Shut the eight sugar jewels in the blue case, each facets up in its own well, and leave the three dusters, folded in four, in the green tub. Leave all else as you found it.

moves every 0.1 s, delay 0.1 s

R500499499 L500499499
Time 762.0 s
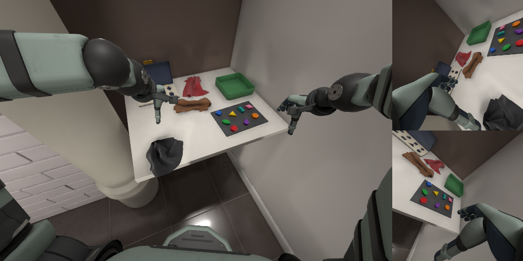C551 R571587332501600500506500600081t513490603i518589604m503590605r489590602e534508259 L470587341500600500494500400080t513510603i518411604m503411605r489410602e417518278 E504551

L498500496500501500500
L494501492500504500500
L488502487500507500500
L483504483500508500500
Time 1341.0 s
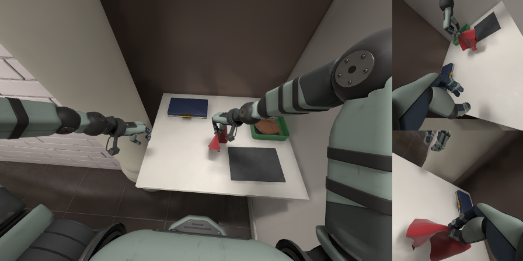C554 R524631344500600500433500574000t510530605i520539604m505543606r492536547e554526289 L445631331500600500423500436024t513479604i520442606m505442605r492466556e398531276 E505554

R521499488500515500500
R522498489500514499500m498483490
R525499490500514499500
R528499492500515500500
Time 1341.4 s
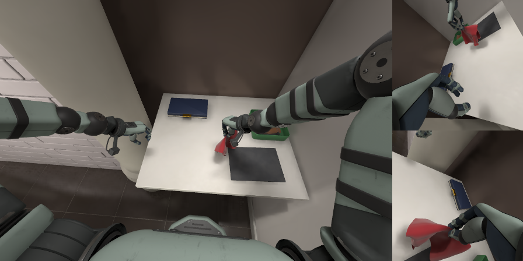C554 R533630339500600500451500587000t510530605i520539604m506543606r492536547e556522285 L445631331500600500423500436024t513479604i520442606m505442605r492466556e398531276 E505554

R530500495500515500500t507535482
R532500497500515500500
R533500498500514500500
R534500498499515500500
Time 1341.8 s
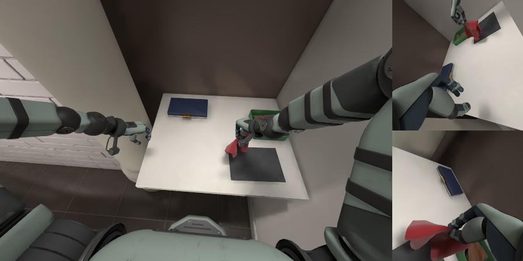C554 R546630338500600500473500596000t510530605i520538604m506543606r492536547e560520283 L445631331500600500423500436024t513479604i520442606m505442605r492466556e398531277 E505554

R534500499500515500500
R534500499500514499500
R535500499500515499500
R535500499500515500500
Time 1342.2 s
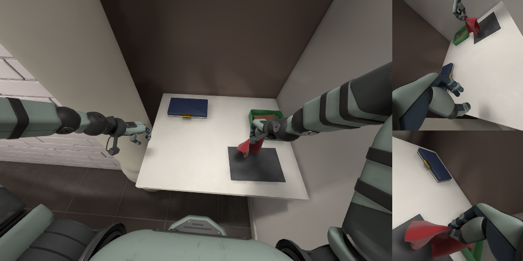C554 R561631337500600499495501600000t509530605i520538604m506543606r492536547e564520282 L445631331500600500423500436024t513479604i520442606m505442605r492466556e398531277 E505554

R535501500500513500500
R536502502500511500500
R538503505500510500500
R538504506500508500500
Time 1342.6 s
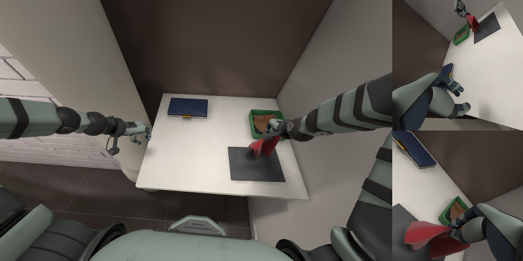C554 R577631338500600499514501599000t509530605i520538604m506543606r492536547e570521281 L445631331500600500423500436024t513479604i520442606m505442605r492466556e398531277 E505554

R533504506500506500500
R528503506500504499500
R522502505501502499500
R515501503501502500500t508535482
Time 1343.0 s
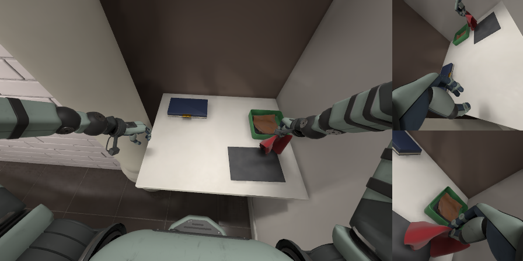C554 R590633342500600499522501598000t509530605i520538604m506543606r492536547e576524282 L445631331500600500423500436024t513479604i520442606m505442605r492466556e398531276 E505554

R508500501
hold
hold
Ri494486492
hold
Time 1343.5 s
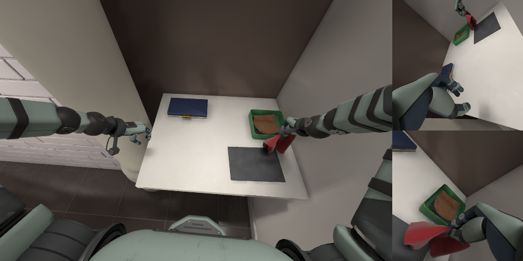C554 R593633342500600500523500597000t509530605i520538604m506543606r492536547e578526282 L445631331500600500423500436024t513479604i520442606m505442605r492466556e398531276 E505554

hold
R499500499
hold
hold
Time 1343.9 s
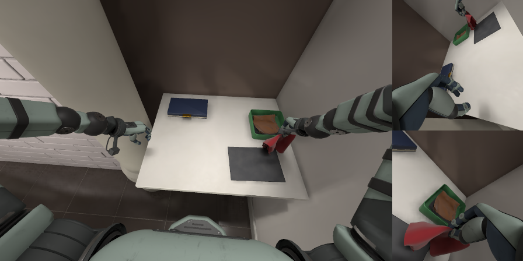C554 R593634342500600500523500597000t509530605i520538604m506543606r492536547e578526283 L445631331500600500423500436024t513479604i520442606m505442605r492466556e398531276 E505554

hold
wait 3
R501500501
R501501504500499500500
R502503507501498500500
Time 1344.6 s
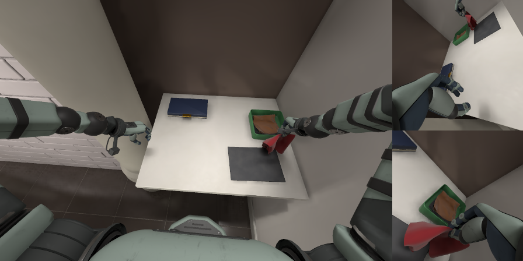C554 R593634343500600500523500597000t509530605i520538604m506543606r492536547e578526283 L445631331500600500423500436024t513479604i520442606m505442605r492466556e398531277 E505554

R503503509502498500500
R504504512502497500500
R504505514502497500500
R504506515502497500500
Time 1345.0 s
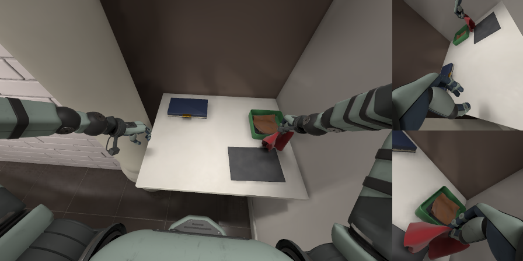C554 R595636348500600502519498598000t509530605i520538604m506543606r492536547e580529285 L445631331500600500423500436024t513479604i520442606m505442605r492466556e398531277 E505554

R504505515502497499500
R504505515502497499500
R503505515503497500500
R502505516503498500500
